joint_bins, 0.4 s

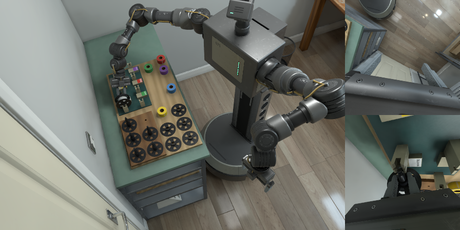R joints 78 65 -99 88 -39 8 39, 581 -425 90, 39 40 -83, -91 32 -28, 26. L joints -20 135 14 107 -64 36 129, 438 490 366, 0 0 -100, 0 100 0, 110. Torso joints 791. Base. Camera 834 691 1500, -24 -48 -84, -79 60 -12

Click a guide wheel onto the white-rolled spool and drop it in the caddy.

124 127 128 125 131 128 126 34 128 128 128 128 128 128 128 255 128 128 128 128
